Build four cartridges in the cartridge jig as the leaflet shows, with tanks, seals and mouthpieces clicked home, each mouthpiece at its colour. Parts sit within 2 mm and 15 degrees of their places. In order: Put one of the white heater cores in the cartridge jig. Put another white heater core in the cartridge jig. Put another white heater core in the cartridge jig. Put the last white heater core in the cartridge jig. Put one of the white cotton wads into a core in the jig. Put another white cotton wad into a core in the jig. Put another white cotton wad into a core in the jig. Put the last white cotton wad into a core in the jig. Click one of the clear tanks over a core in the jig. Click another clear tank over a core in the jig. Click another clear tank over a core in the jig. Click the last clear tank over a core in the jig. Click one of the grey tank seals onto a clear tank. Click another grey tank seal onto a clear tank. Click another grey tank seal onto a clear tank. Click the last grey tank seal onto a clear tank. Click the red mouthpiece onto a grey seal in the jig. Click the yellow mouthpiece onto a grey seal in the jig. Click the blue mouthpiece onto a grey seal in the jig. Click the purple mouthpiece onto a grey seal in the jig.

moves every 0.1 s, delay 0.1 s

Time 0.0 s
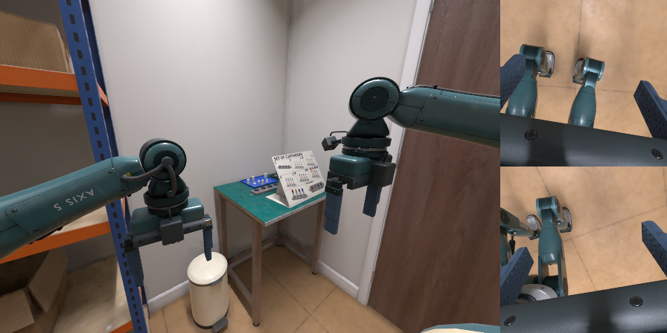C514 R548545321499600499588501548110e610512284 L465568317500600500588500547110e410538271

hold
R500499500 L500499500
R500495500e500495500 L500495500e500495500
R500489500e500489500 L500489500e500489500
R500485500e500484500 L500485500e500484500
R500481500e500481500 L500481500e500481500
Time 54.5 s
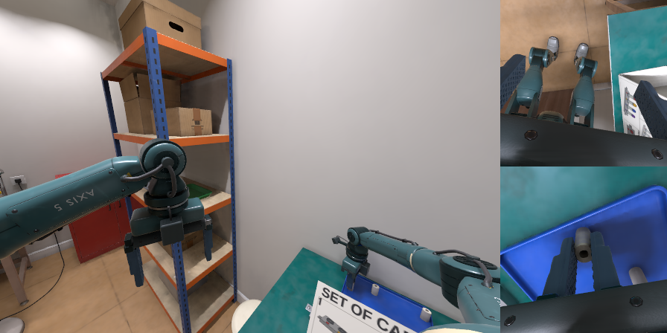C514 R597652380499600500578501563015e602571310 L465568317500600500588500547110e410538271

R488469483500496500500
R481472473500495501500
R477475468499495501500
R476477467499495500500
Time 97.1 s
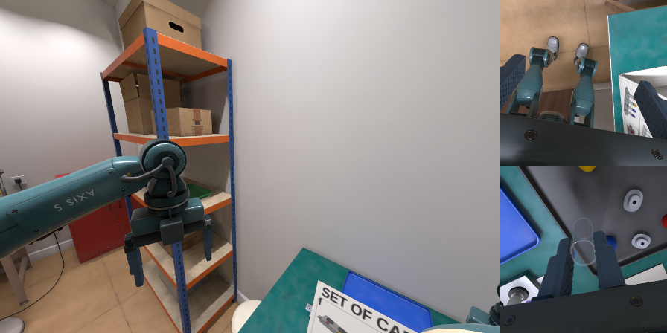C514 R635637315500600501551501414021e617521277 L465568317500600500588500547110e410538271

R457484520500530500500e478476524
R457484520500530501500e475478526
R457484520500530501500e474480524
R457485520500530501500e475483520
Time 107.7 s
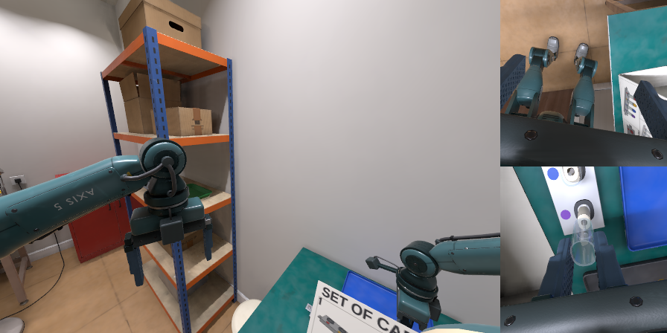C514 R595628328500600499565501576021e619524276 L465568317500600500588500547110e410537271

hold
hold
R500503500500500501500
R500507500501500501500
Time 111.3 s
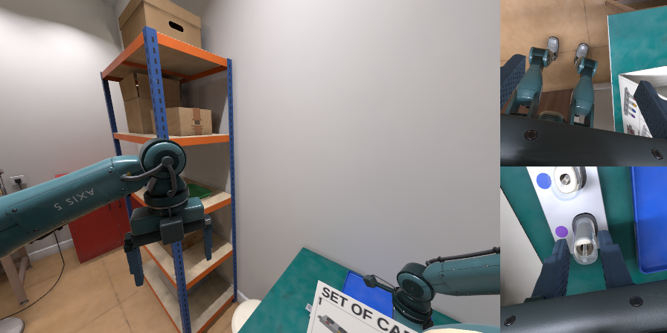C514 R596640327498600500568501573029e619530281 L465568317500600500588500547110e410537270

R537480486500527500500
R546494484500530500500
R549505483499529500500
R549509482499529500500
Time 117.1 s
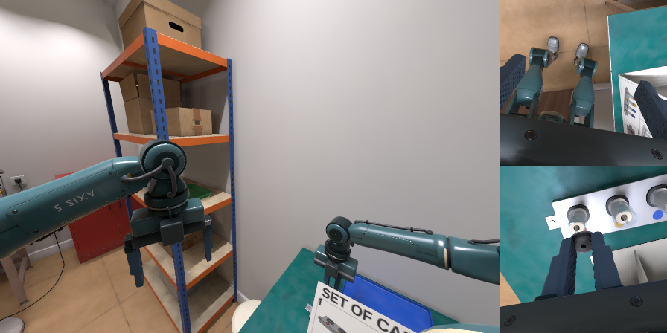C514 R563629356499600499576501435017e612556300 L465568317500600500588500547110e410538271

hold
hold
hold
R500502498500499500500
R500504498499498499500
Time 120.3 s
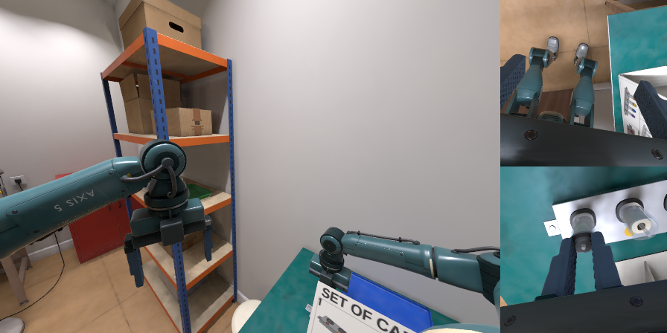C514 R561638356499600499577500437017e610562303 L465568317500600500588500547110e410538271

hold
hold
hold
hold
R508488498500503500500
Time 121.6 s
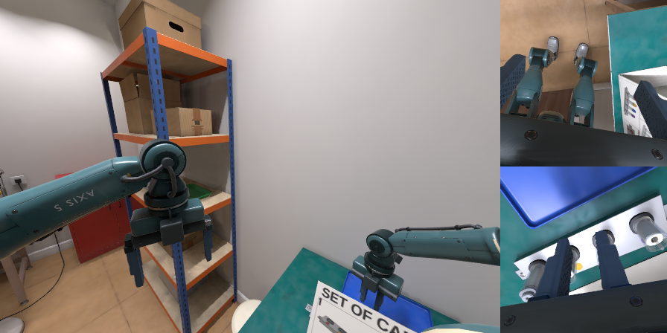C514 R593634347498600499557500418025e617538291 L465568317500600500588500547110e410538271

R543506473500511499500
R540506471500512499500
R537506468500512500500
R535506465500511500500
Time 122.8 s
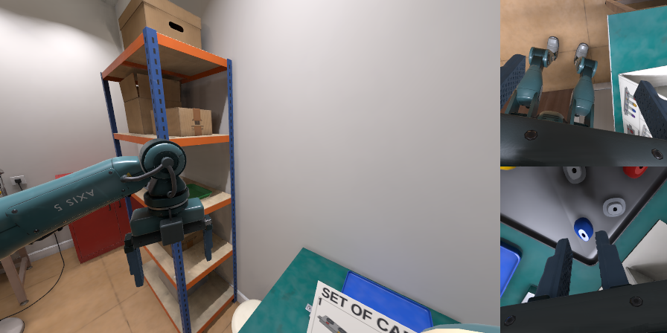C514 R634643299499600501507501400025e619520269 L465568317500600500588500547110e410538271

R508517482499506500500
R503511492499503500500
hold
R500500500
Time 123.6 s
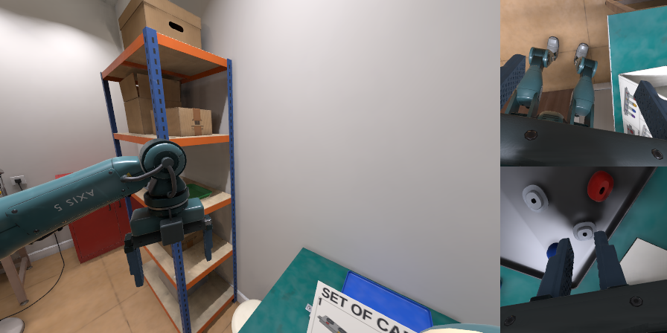C514 R637649292499600501499501400022e620524266 L465568317500600500588500547110e410538271

R500515499
R499512500
R499507500
hold
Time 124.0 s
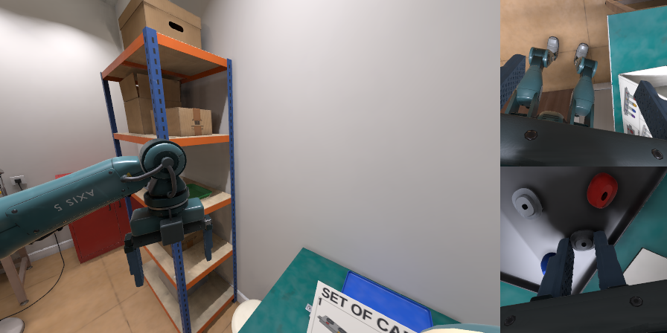C514 R637654292500600501500501400022e621529269 L465568317500600500588500547110e410538271

hold
hold
R501500500500500500478
hold
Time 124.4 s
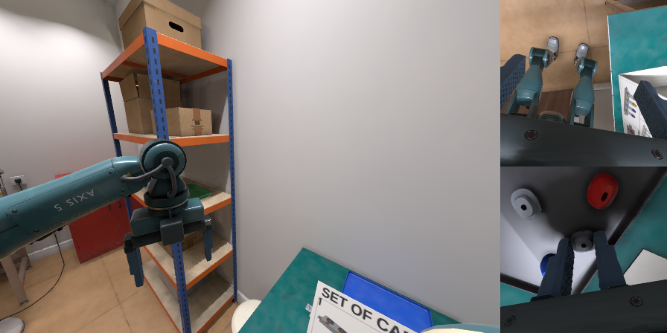C514 R637655291500600501500501400022e622529270 L465568317500600500588500547110e410538271

hold
hold
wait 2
R494485505500497500500
R487470511500493500500
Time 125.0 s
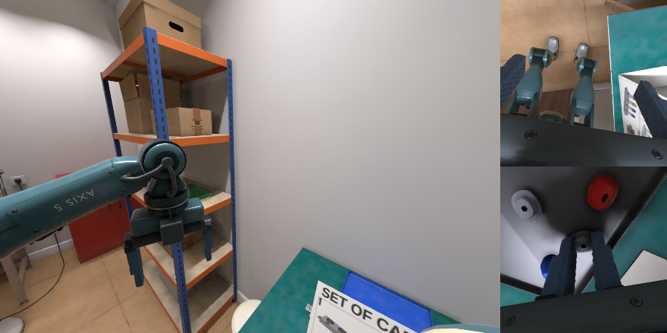C514 R637655291500600501500501400017e622529270 L465568317500600500588500547110e410538271

R477470519500490500500
R467477528500487501500
R463482533500486501500
R462484534500486500500
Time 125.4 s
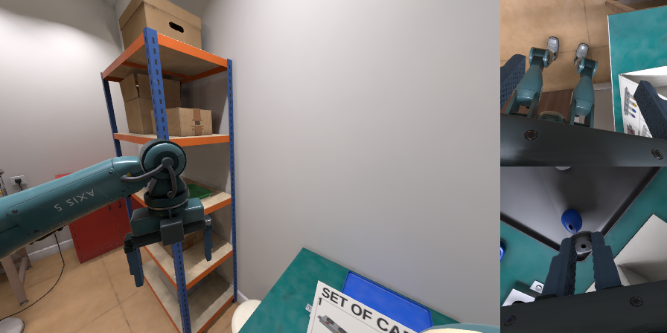C514 R627643300500600501515501401017e617518272 L465568317500600500588500547110e410538271

R461485534500486500500
R461485534500486500500
R461485534500486501500
R462486534500486501500
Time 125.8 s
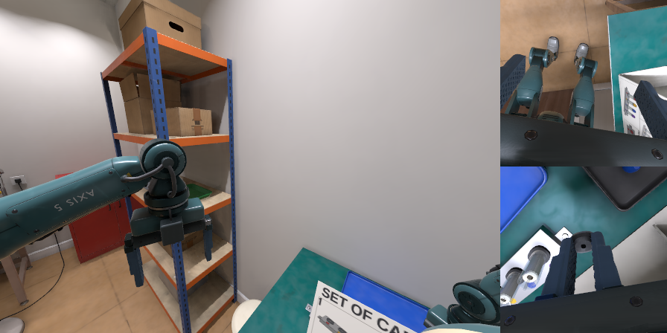C514 R610636315500600500536500407017e612514280 L465568317499600500588500547110e410538271

R462486534500486500500
R461485534501486500500
R461485534501486500500
R461487533500486501500
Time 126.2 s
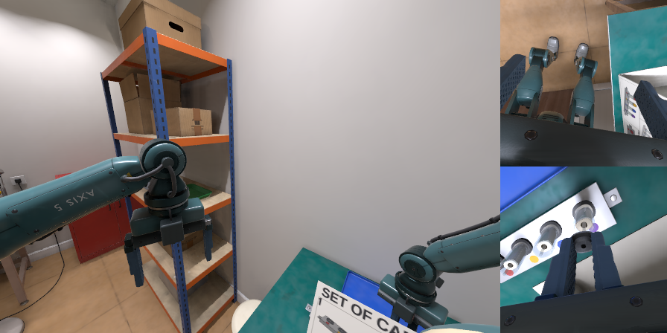C514 R593629329500600500556501417017e612516285 L465568317499600500588500547110e410538271

R462493533500487501500
R465500531500487500500
R476512522500490500500
R487519512501493500500
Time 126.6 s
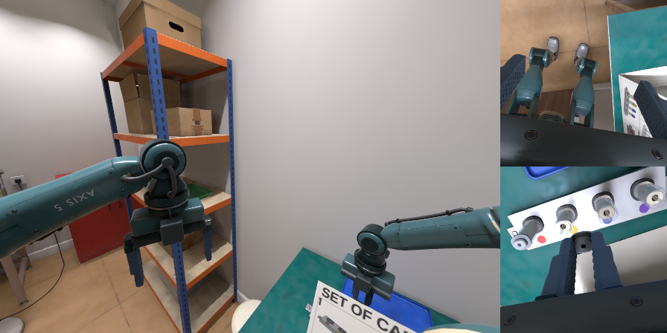C514 R576626344499600500572500431017e613529293 L465568317499600500588500547110e410538271

R495514504501496500500
hold
R500500500
hold
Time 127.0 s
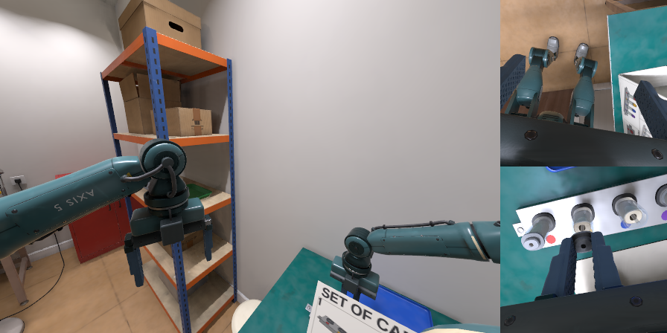C514 R573631346499600500576501435017e614538296 L465568317500600500588500547110e410538271

hold
R499503501499500500500
R499506501
R500508500
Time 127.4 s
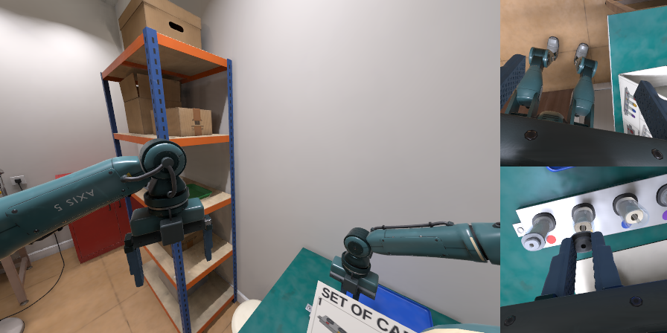C514 R572632347499600499576500435017e614539296 L465568317500600500588500547110e410538271

R500507500
R500507500
R500507500
R500508500
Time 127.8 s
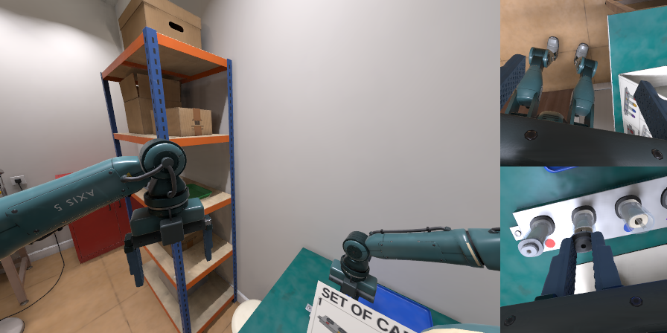C514 R573635347499600499576500435017e614542297 L465568317500600500588500547110e410538271

R500509500
R500508500
R500506500
hold
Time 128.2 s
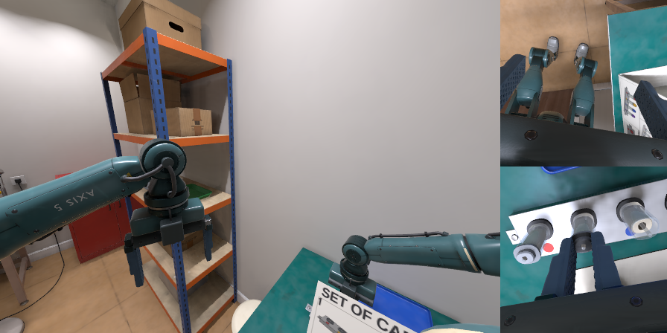C514 R573638347499600499576500435017e614545297 L465568317500600500588500547110e410538271

hold
R500501500
R500498500
R500497500
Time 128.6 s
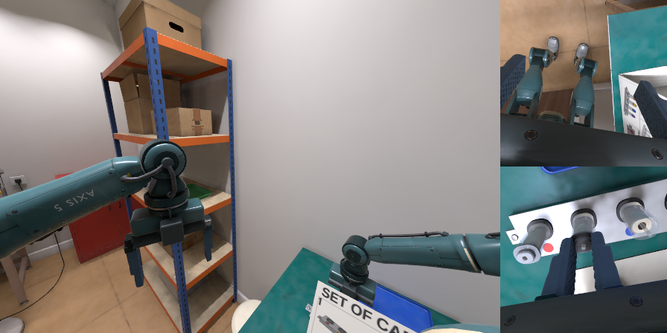C514 R573638347499600499576500435017e614545297 L465568317500600500588500547110e410538271

hold
hold
hold
R500502500
R500503500
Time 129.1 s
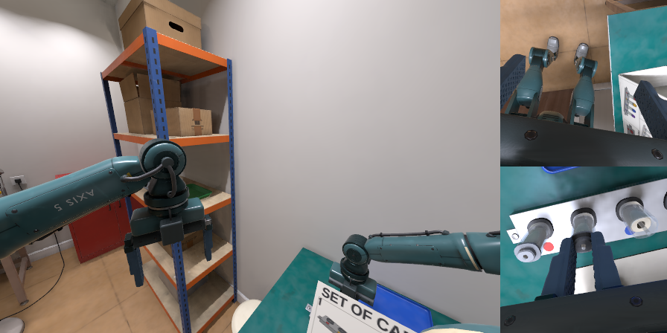C514 R573637347499600499576500435017e614544297 L465568317500600500588500547110e410538271

hold
R500501500
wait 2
R500501500500500500514
R500501500500500500508
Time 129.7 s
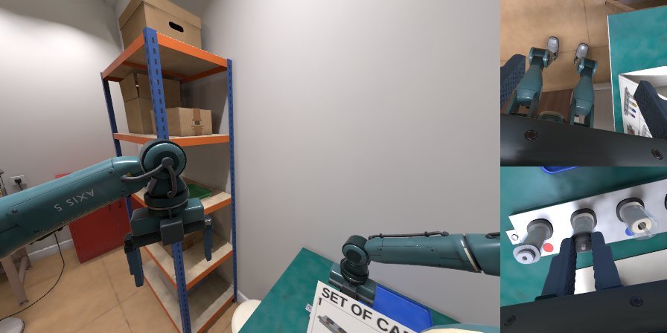C514 R573638347499600499576500435017e614545297 L465568317500600500588500547110e410538271

hold
hold
hold
hold
R508488495500502500500
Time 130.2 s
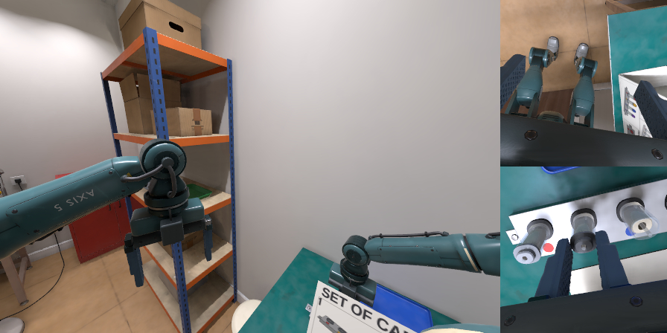C514 R573638347499600499576500435025e614545297 L465568317500600500588500547110e410538271

R518477489500505500500
R530482482500507500500
R541494475500509500500
R546501472500510501500
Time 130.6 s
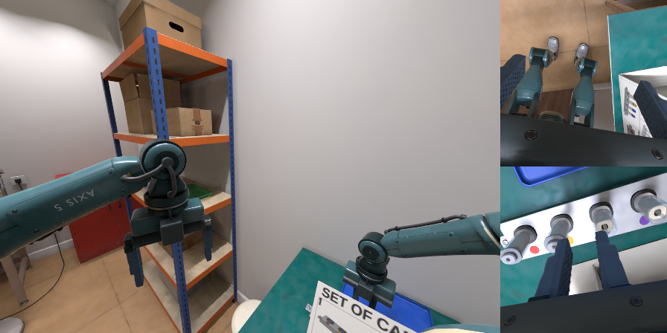C514 R583632341499600499571500429025e613529294 L465568317500600500588500547110e410538271

R546504472500510501500
R545505472500510500500
R545505472499510499500
R546505472499510500500
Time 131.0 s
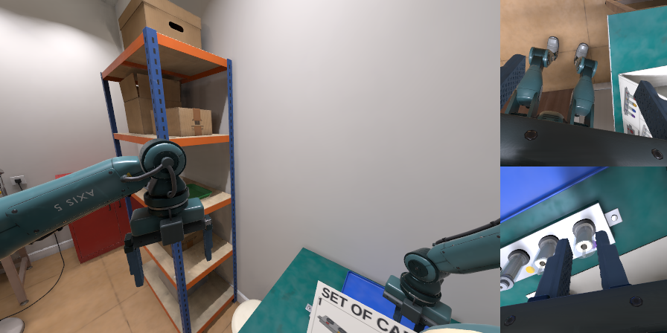C514 R603633328499600500559501419025e612518286 L465568317500600500588500547110e410538271

R546505472500510500500
R545505472500510499500
R545505471500510499500
R545505472500510500500
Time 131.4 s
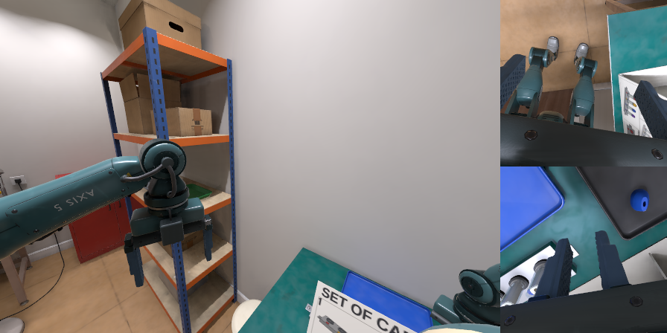C514 R623636316499600500545501411025e614516278 L465568317500600500588500547110e410538271

R545507472500510500500
R543513473500510500500
R538518476500510500500
R525523485499508499500
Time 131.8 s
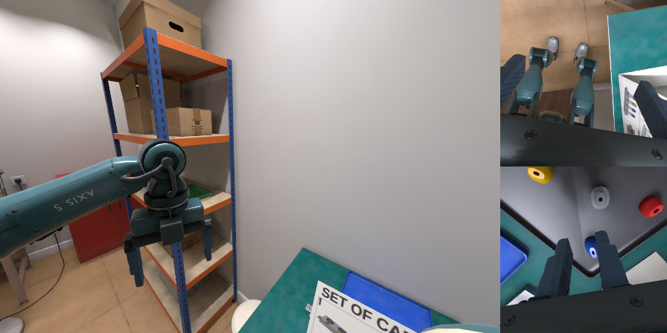C514 R643640304499600501531502405025e619522270 L465568317500600500588500547110e410538271

R513523492499505499500
R505514497
R502505499
hold
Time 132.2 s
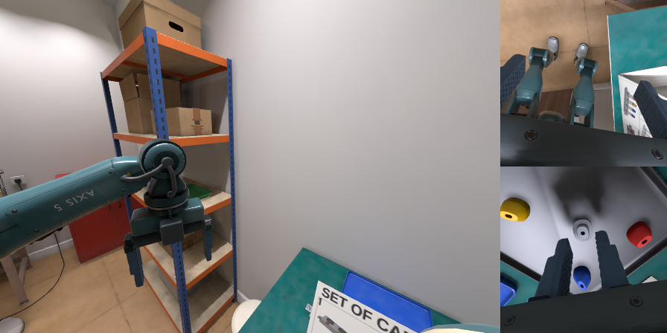C514 R648648301499600501524501403025e621529270 L465568317500600500588500547110e409538271

R499500501500501500500
hold
R500500500500500500500
R500501500
R500508500500501500500
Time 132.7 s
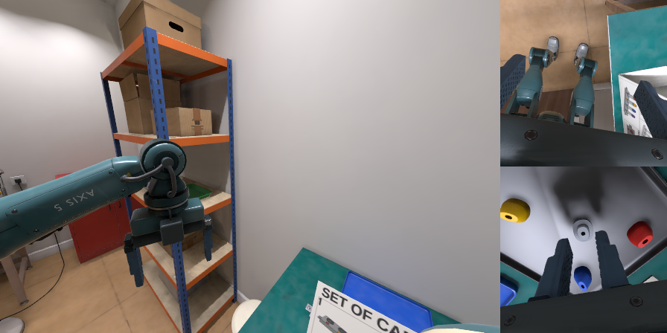C514 R648648301499600501524501403025e622530270 L465568317500600500588500547110e410538271

R500515501
R500516502
R500512501
R500506500
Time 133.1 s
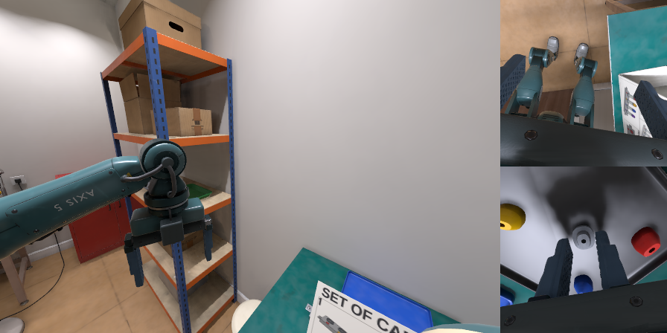C514 R648653302499600501523501403025e622534273 L465568317500600500588500547110e409538271

hold
hold
R500500500500501500475
hold
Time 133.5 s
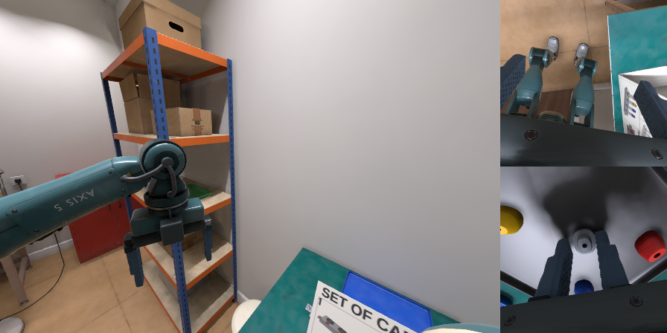C514 R648655302499600501523501403025e622535273 L465568317500600500588500547110e410538271

hold
hold
hold
hold
R494485503500503500500
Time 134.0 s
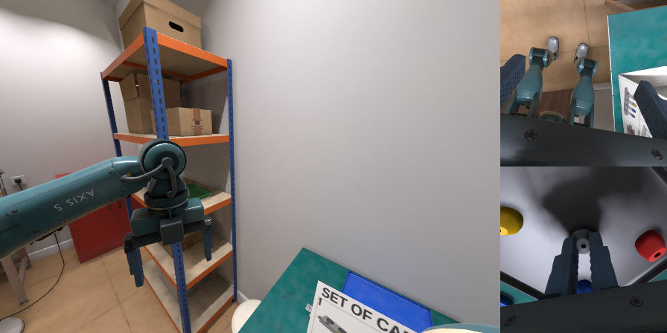C514 R648655302499600501522501402013e622535273 L465568317500600500588500547110e410538271

R487471507500508500500
R475470513500513500500
R463477521500516500500
R458483525500517500500
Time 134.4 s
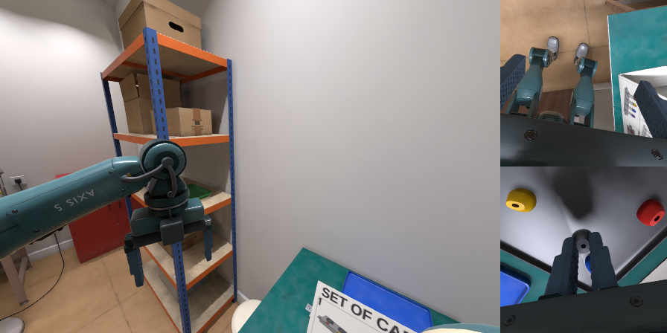C514 R642645305499600501511501401013e620526274 L465568317500600500588500547110e410538271

R457485525500517500500
R456485525500517501500
R456485525500518501500
R456486525500518501500
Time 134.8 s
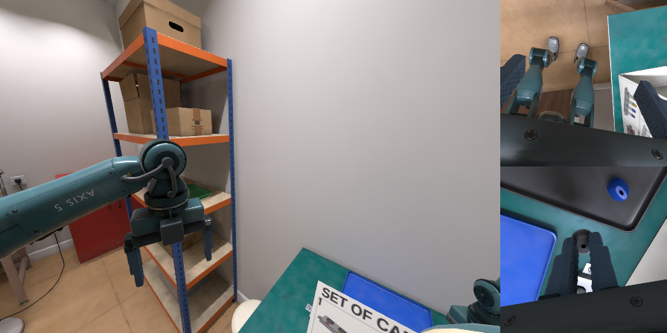C514 R623638316500600500485500401013e612516283 L465568317499600500588500547110e410538271

R457486525500517500500
R456485525500517500500e473484525
R456486525501518501500e471485524
R457488525501517501500
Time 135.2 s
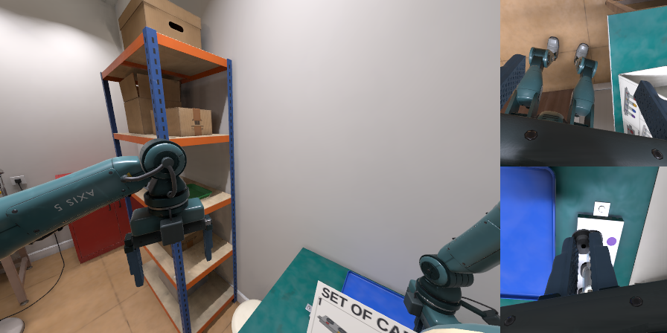C514 R604631326500600500459500409013e601508295 L465568317499600500588500547110e410538271

R459492524500516501500
R469502517500513501500
R480511511500509501500
R491509506
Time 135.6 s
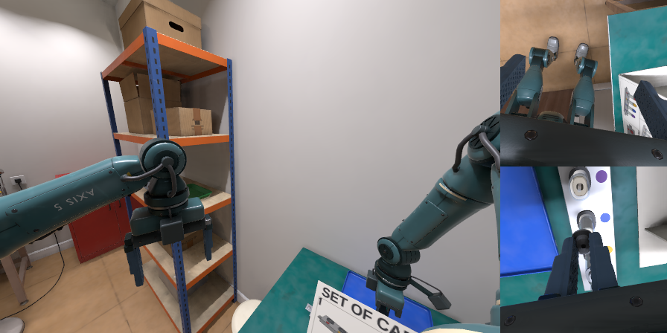C514 R587629336499600500439499421013e590505305 L465568317500600500588500547110e410538271

R498503502501502500500
hold
R500499500500500500500
hold
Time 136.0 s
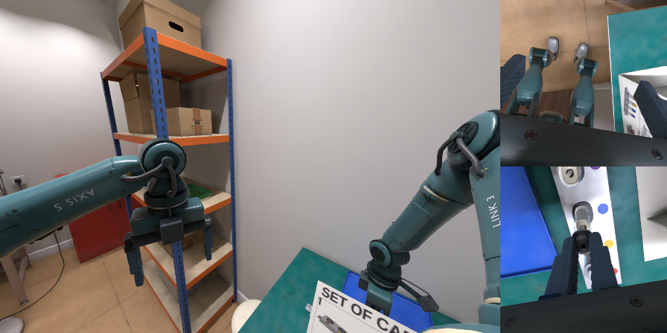C514 R584631337499600500435500424013e588507308 L465568317500600500588500547110e410538271

hold
R500504500500501500500
R501508501
R501508501500501501500
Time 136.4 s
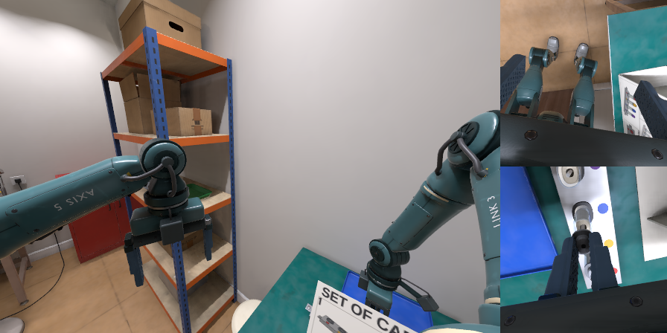C514 R584631337499600500435499424013e588507308 L465568317500600500588500547110e410538271

R500507500
R500506500
R500507500
R500508500
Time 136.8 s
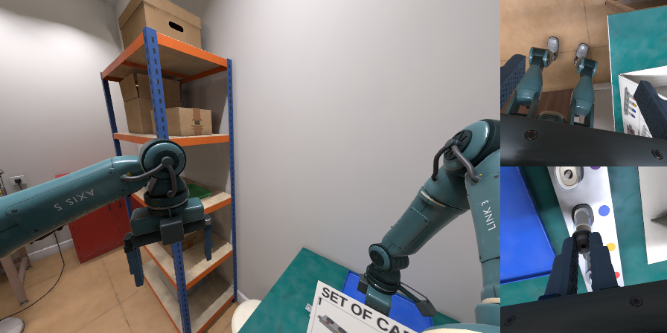C514 R584635337498600500434499425013e589510310 L465568317500600500588500547110e410538271

R500509500
R500508500
R500506500
R500505500
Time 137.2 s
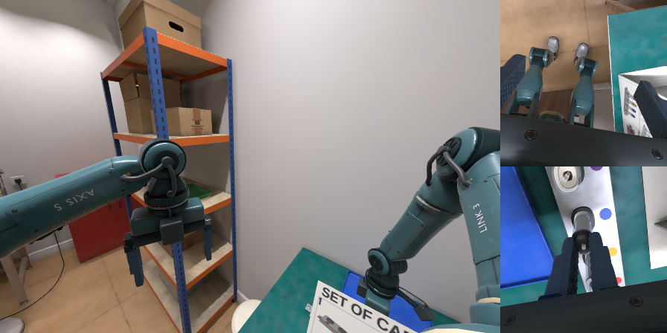C514 R584638337498600500434499425013e589512312 L465568317500600500588500547110e410538271

R500505500500500500500
R500501500
R500498500
R500497500
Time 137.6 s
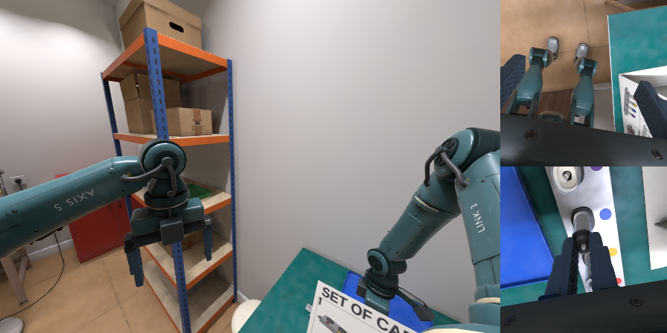C514 R584638338498600500434499425013e588512312 L465568317500600500588500547110e410538271

hold
hold
hold
R500501500
R500503500
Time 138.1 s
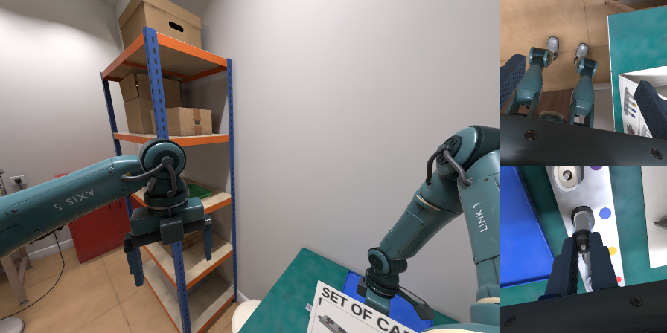C514 R584637337498600500434499425013e588512311 L465568317500600500588500547110e410538271

hold
hold
hold
R500500500500500500514
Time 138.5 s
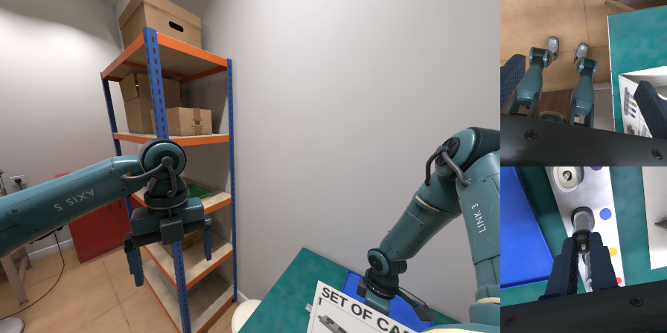C514 R584638337498600500434499425013e588512312 L465568317500600500588500547110e410538271

R500500500500500500509
hold
hold
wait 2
R508489499500496500500
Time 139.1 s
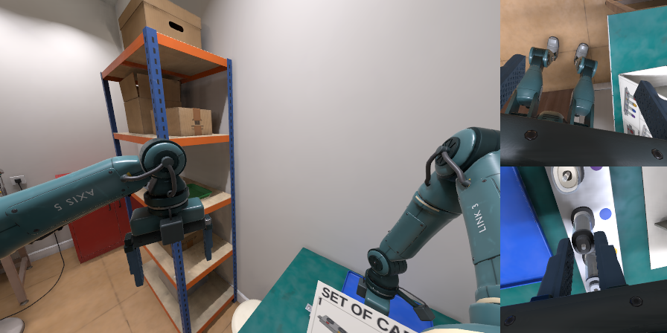C514 R584638337498600500434499425022e588512312 L465568317500600500588500547110e410538271

R518479499500491500503
R529484499500486500500
R539496498500483499500
R544504498500482499500
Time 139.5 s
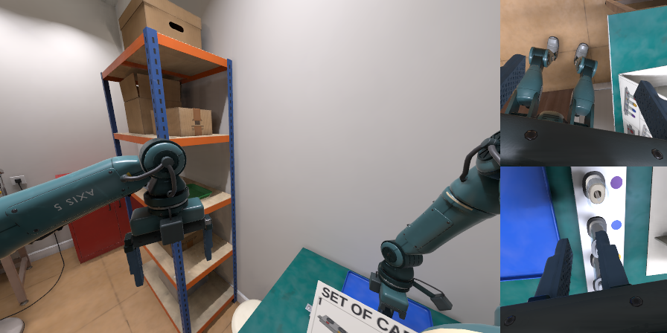C514 R594632337498600500447499415025e595510304 L465568317500600500588500547110e410538271

R544506498500482500500
R544507498500482500500
R544507498500482499500e517517488
R544507498500481499500e514516491
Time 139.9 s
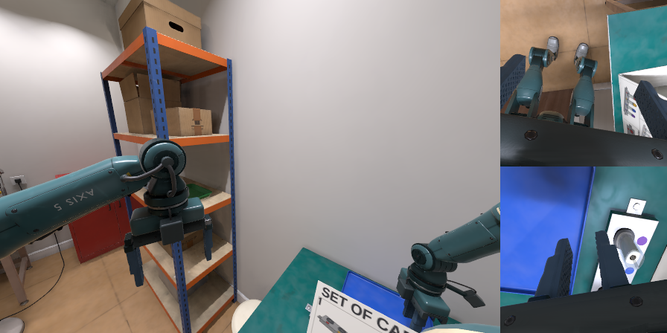C514 R613634336498600500473500404025e607517294 L465568317500600500588500547110e410538271

R544507498500481499500
R544507498500482499500
R543507498500482499500
R543507498500481500500
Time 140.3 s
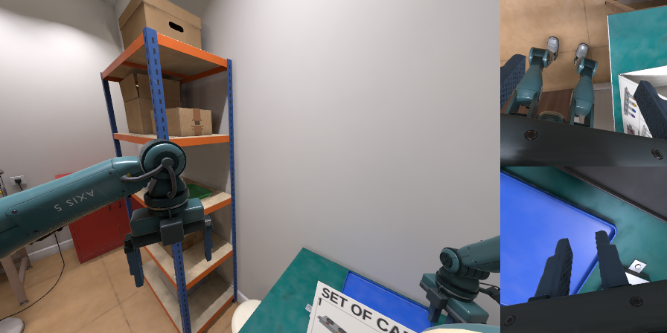C514 R633638336499600500501500400025e614525290 L465568317500600500588500547110e409538271

R543508498500481500500
R543510498500482499500
R540513498500482499500
R530517499501485500500
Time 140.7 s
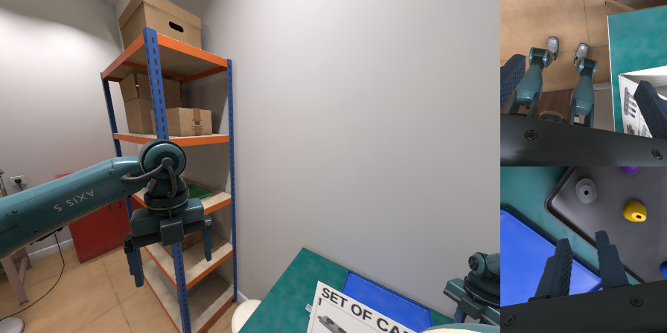C514 R652642335499600500528500404025e617536289 L465568317500600500588500547110e409538271

R520518500501488500500
R510511500
R503504500500498499500
hold
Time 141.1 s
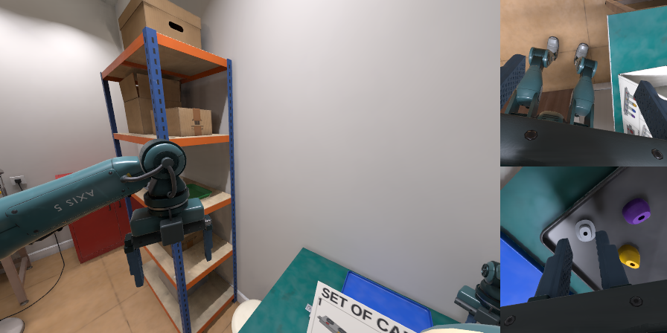C514 R659648335499600501542502409025e617547292 L465568317500600500588500547110e409538271

hold
R500508499
R500516499
R500516499
